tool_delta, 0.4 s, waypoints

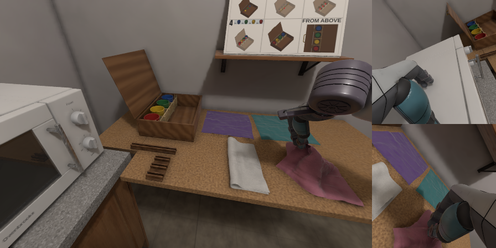R 382 309 393, 33 94 -6, 21 -1 98, 0, tips 22 48 154, 30 65 155, 6 62 155. L -486 113 153, 0 100 0, 20 0 -98, 119, tips 21 14 152, 30 -130 154, 6 -130 154. Base. Head -12 31. Camera 1327, 0 52 85, 100 0 0

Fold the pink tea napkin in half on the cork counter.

R514500518501505500500t502518494i499489496m501494497 L500500500 B501500500 E503504
